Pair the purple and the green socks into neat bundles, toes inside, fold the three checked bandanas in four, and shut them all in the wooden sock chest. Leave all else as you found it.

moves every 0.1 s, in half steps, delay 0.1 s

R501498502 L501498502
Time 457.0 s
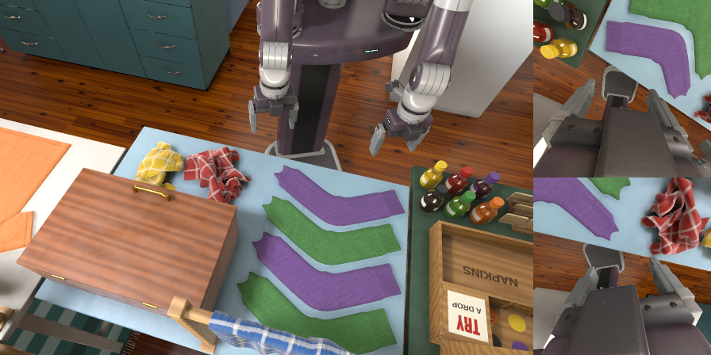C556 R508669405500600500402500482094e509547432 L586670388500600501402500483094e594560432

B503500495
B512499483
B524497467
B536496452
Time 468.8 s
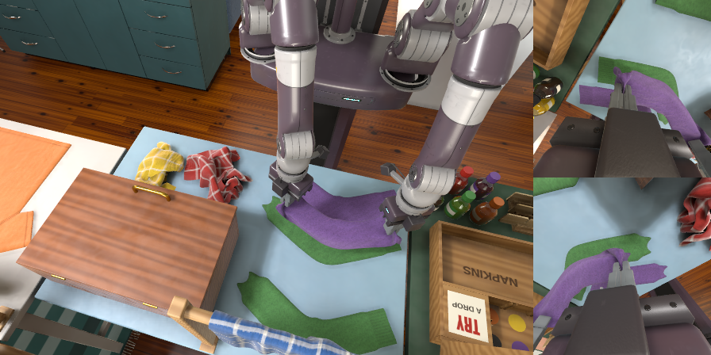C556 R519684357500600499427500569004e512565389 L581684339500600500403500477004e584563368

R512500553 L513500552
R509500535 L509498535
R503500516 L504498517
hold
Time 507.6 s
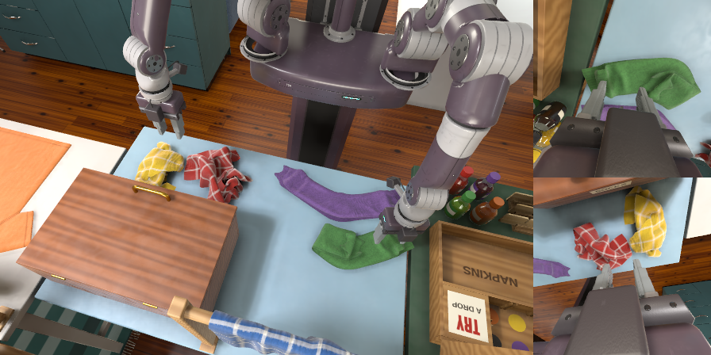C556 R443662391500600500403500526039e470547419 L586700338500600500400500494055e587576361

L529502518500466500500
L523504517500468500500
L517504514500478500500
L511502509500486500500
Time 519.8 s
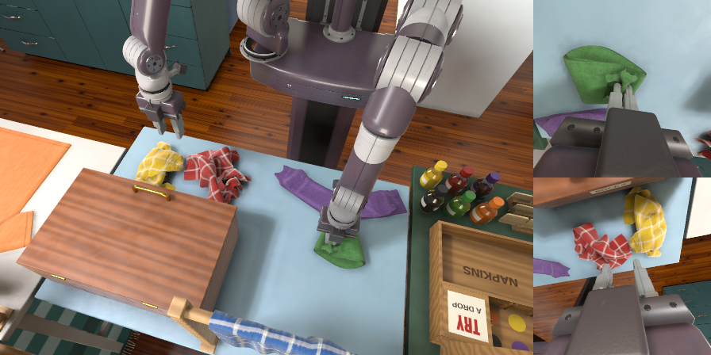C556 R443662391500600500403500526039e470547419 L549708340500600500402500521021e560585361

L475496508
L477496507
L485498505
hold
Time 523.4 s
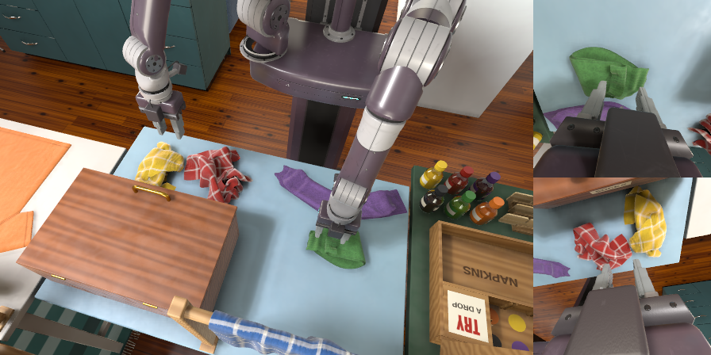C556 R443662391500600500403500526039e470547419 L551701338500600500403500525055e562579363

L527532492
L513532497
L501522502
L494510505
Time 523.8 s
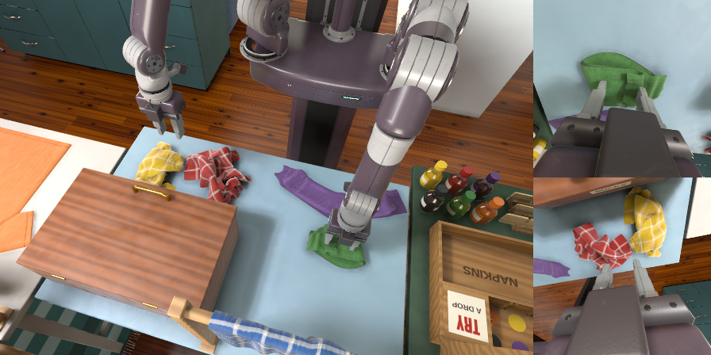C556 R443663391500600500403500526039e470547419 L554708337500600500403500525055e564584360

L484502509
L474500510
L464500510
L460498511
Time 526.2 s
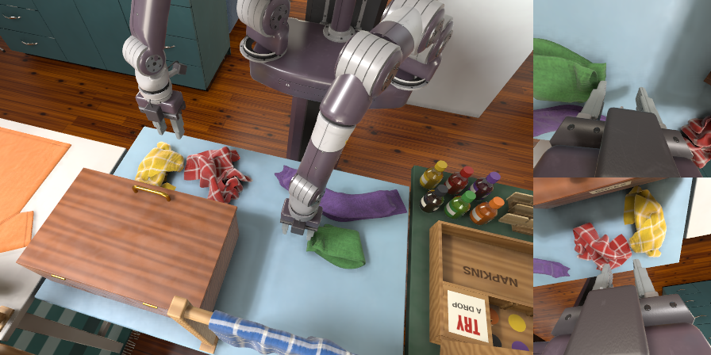C556 R443663391500600500403500526039e470547419 L527709344500600500403500525055e546588369

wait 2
L497484505500502500485
L489470512498506501500
L480462526498510501500
L473462542500514500500
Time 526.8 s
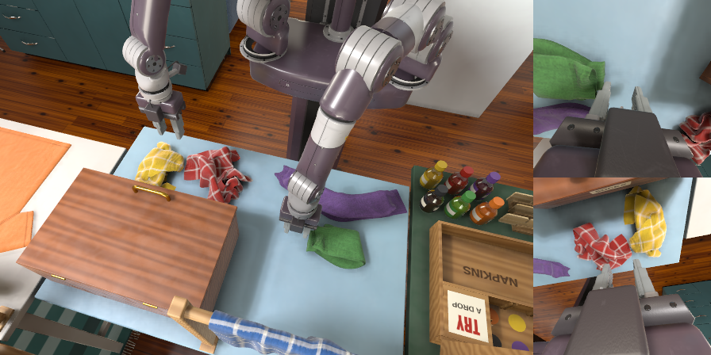C556 R443663391500600500403500526039e470547419 L525705346500600499404500528040e545584371

L476474566502518499500
L483486587503522500500
L490494601501522502500
L497496609500522500500
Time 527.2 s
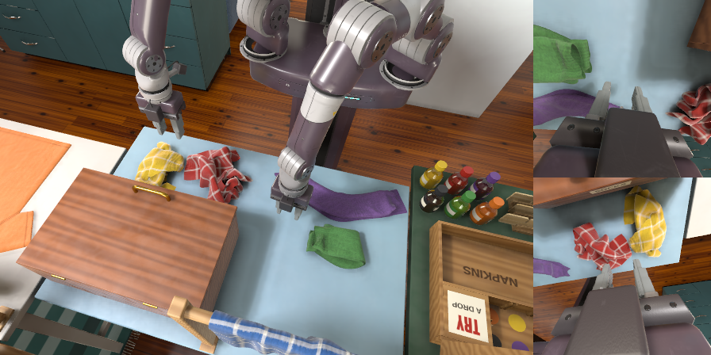C556 R443663391500600500403500526039e470547419 L520700360500600500409500541040e540578381

L504502611500522500500
L508508604501524502500
L510518594503522500500
L511524583503520500500
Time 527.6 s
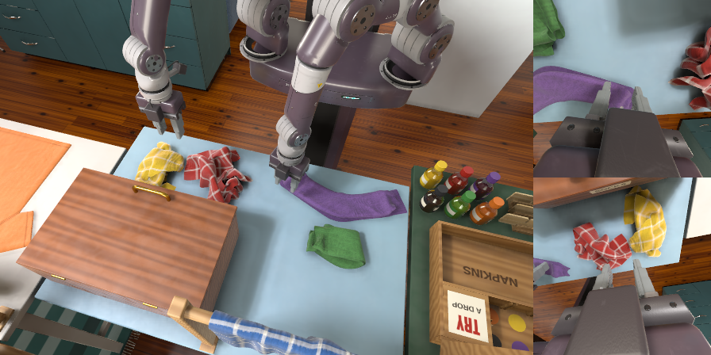C556 R443662391500600500403500526039e470547419 L520701382500600499417500555040e534576393

L511522562500516500500
L509516540500510500500
L506508522500506500500
L505504509500502500500
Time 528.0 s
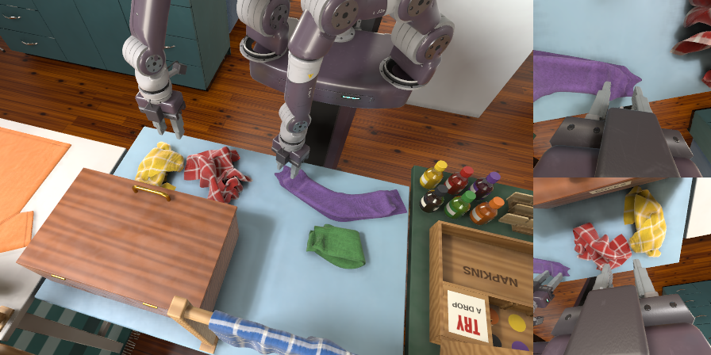C556 R443663391500600500403500526039e470547419 L521705394500600500423500563040e532579399

hold
hold
L513516502497500497503
Re499500498 L523534502493500492500e521538519
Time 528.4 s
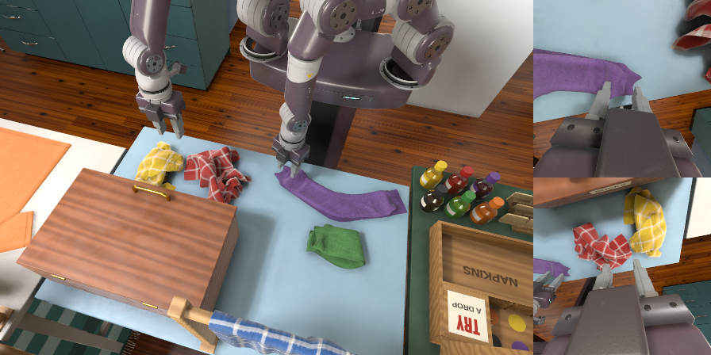C556 R443663391500600500403500526039e470547419 L521706394500600500423500564040e532580399

Re497500497 L518542500e517548517
Re497500497 L508540501496500498500e505544509
L503526500e496526501
Le496510501
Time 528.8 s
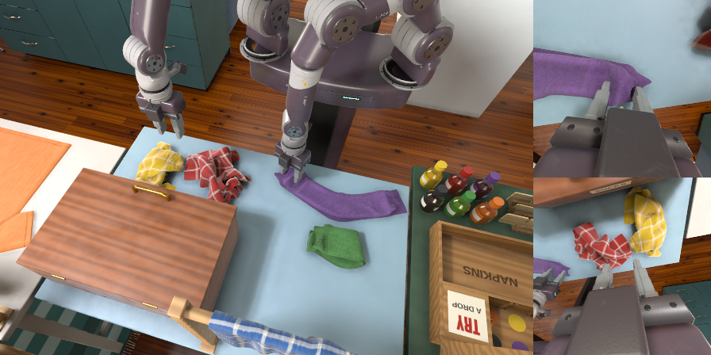C556 R443662391500600500403500526039e470546418 L524714394504600497423505564043e534588401

L501504502500500500497
hold
hold
L503502500
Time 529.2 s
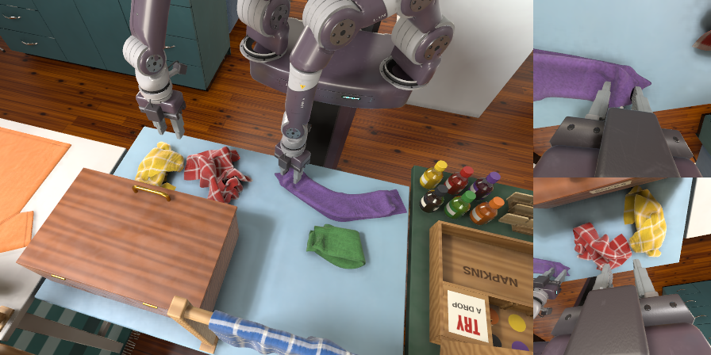C556 R443663391500600500403500526039e470546418 L524715394504600497423505564040e534588401

hold
hold
L506502498500500500490
L509502495500500500490
L510502494500498500490
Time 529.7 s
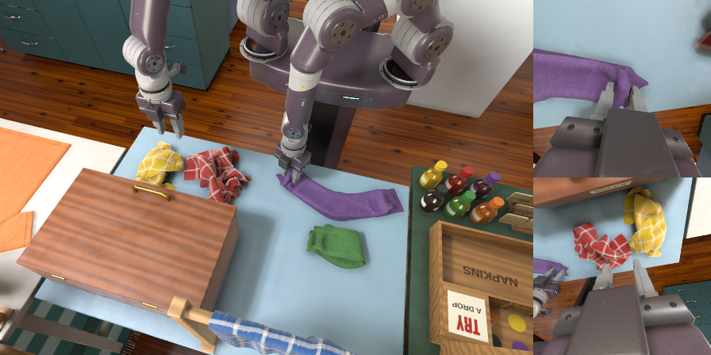C556 R443663391500600500403500526039e470546418 L525715394504600496423505564030e534588401

L512502492500500500490
L512502492500500500490
L512502492500500500490
L510504494500500500494
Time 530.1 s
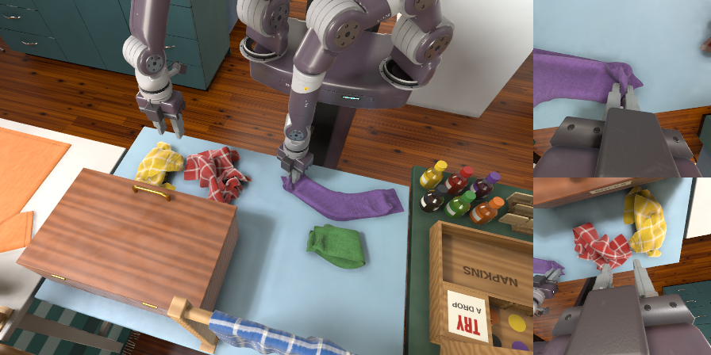C556 R443662391500600500403500526039e470546418 L526715392504600496423505564011e536588399

L512502495500500500495
hold
hold
hold
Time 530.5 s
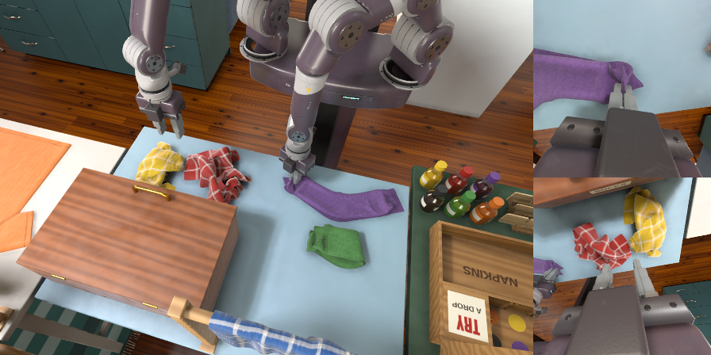C556 R443662391500600500403500526039e470546418 L528715391504600496423505564006e537588399

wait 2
L504496499
L506488498501498502500
L507476496503498503500
L509466495504498505500
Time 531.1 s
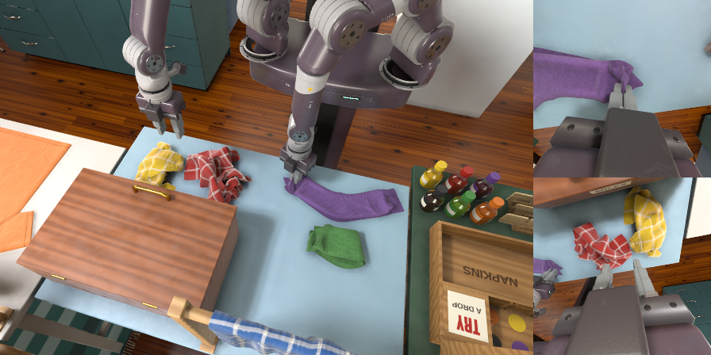C556 R443663391500600500403500526039e470546418 L528712391503600497423504563006e537586398

L513460494504498505500
L516460491504496505500
L521462487501494502490
L524466482500494500500
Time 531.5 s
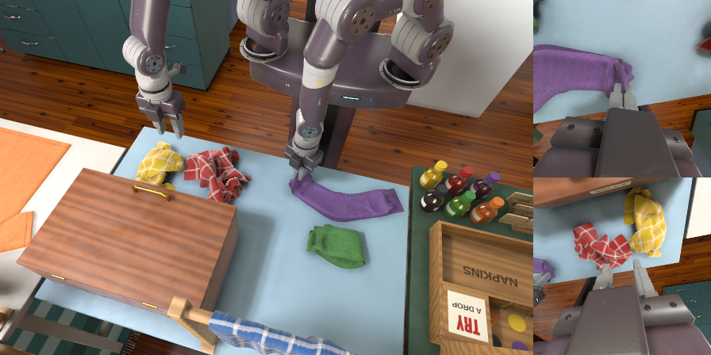C556 R443663391500600500403500526039e470546418 L531704389500600500421500561005e539577394

L530470479500494500500
L533474477500492500500
L533478474500490500500
L536484474500490500500
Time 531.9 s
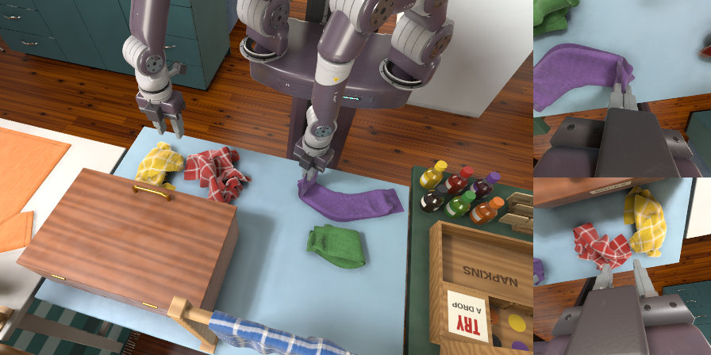C556 R443662391500600500403500526039e470546418 L536699384500600500418500557005e543572391

L537490476499490498500
L538496477499490498500
L540504479500490500500
L540512479500490500500
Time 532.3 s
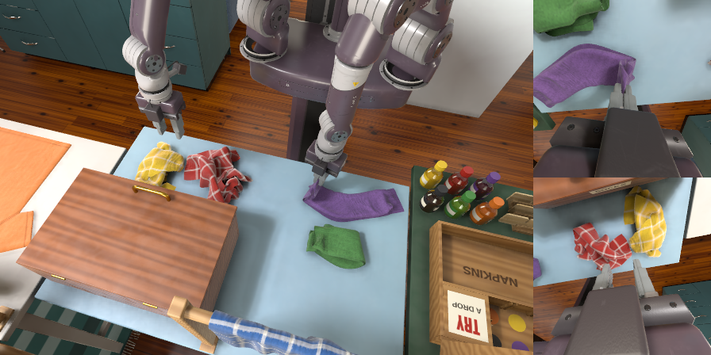C556 R443662391500600500403500526039e470546418 L545698379500600500414500550005e551571385

L538518480499490498500
L534522481499492498500
L532526485500492500500
L528530486498492501500
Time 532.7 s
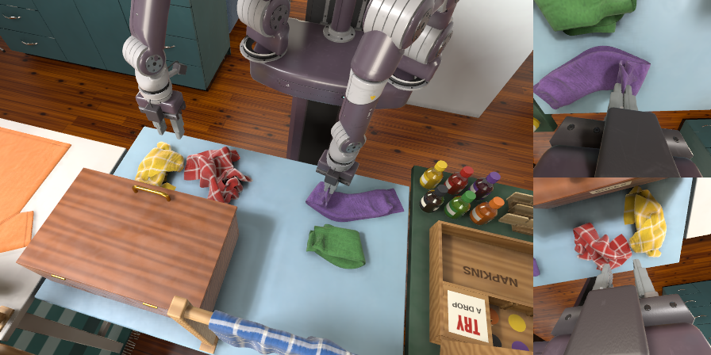C556 R443662391500600500403500526039e469546418 L551702375500600500411500546005e556574382

L524534487
L518532490499496498500
L512524495
L506516498500498500500
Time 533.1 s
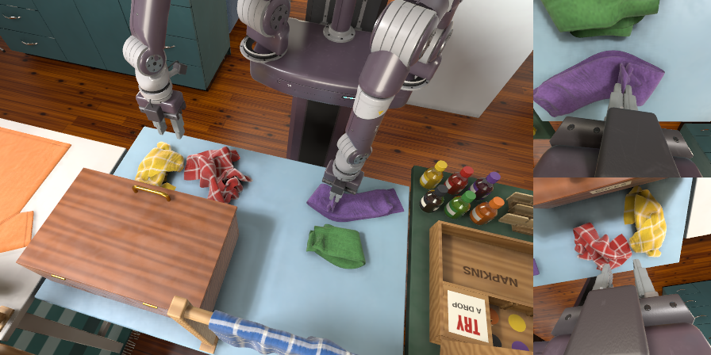C556 R443662391500600500403500526039e470546418 L556709373500600500409500542005e561581380

hold
hold
hold
hold
L506496500500500500540
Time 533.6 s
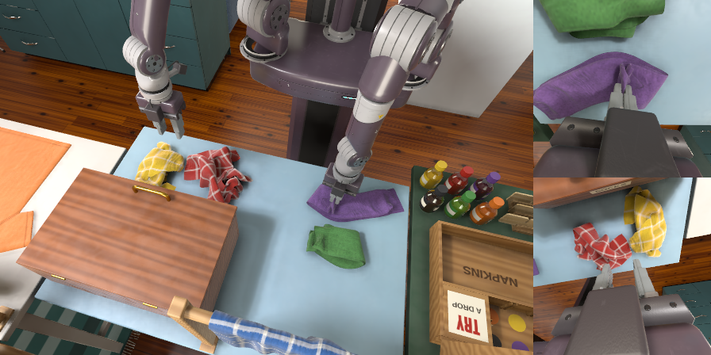C556 R443662391500600500403500526039e470546418 L556711373500600500409500542005e561584380

L507494499500500500540
L506496500498500501532
L503498500
hold
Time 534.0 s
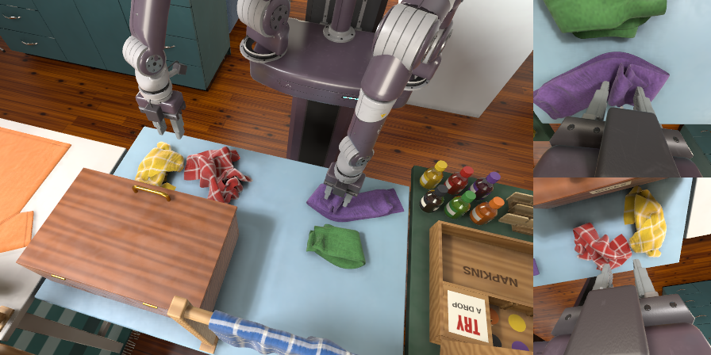C556 R443662391500600500403500526039e470546418 L557710372500600500409500542048e562583380

hold
hold
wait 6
L506502500
L511506498
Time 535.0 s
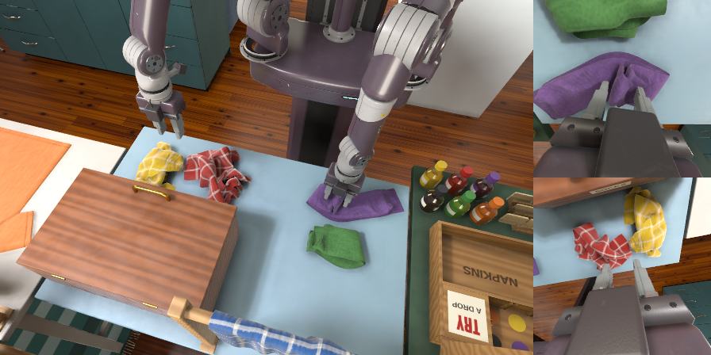C556 R443662391500600500403500526039e470546418 L557710372500600500409500542048e562583380

L522504492
L532500485
L540498481500498500500
L542500482
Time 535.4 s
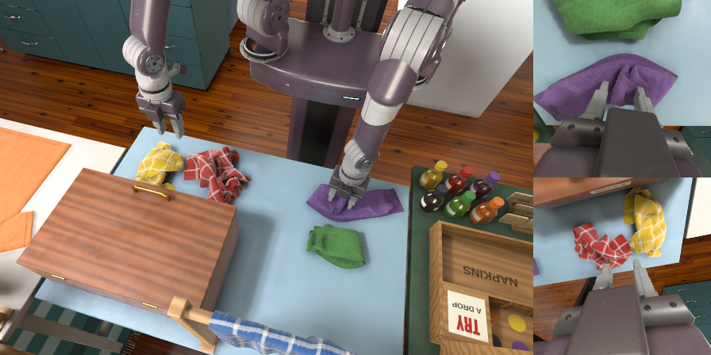C556 R443662391500600500403500526039e470546418 L562711370499600500409500542048e567584377

L542500482499496498500
L542500482499494498500
L540498481500492500500
L537498484500492500500
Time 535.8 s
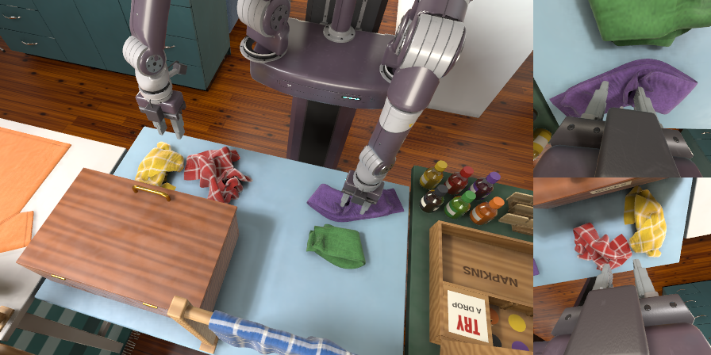C556 R443662391500600500403500526039e469546418 L570711366500600500408500539048e575584374

L528500489
L518500493499496498500
L509498498
hold
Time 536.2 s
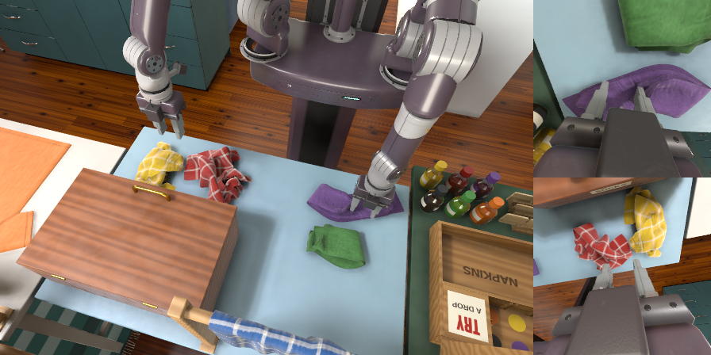C556 R443662391500600500403500526039e470546418 L575711364500600500406500535048e578584373

hold
hold
hold
L508488501500498500494
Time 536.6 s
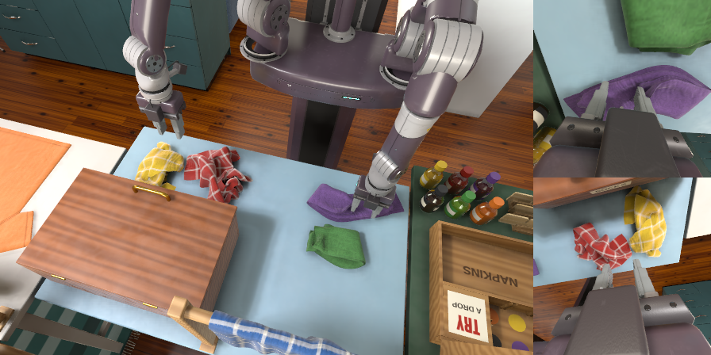C556 R443662391500600500403500526039e470546418 L575711364500600500406500535048e578584373

L517476501500494500500
L528468505500486500500
L540466510500476500500
L550470520500470500500
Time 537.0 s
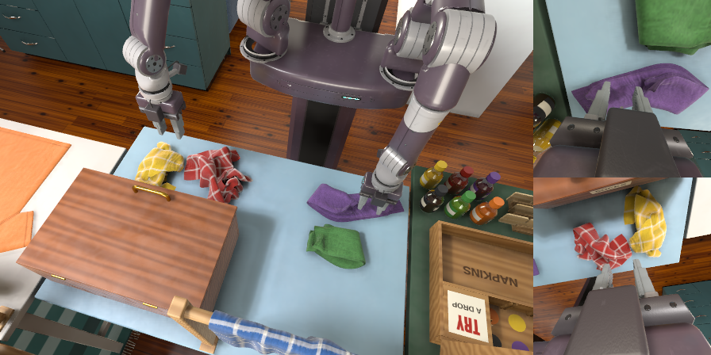C556 R443663391500600500403500526039e470546418 L580706364500600500404500528042e581580373

L553478528500468500500
L548490530502466499500
L542498527502466499500
L535502522500468500500
